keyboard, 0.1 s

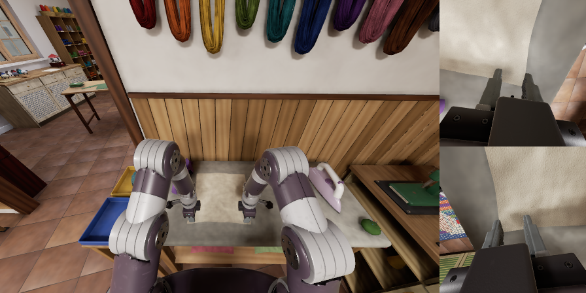R 136 730 351, 0 100 -1, -1 1 100, 36. L -131 730 353, 0 100 0, 0 0 -100, 36. Base. Camera 1626, 0 63 78, 100 -1 0

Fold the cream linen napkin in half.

R> f4 L> f4
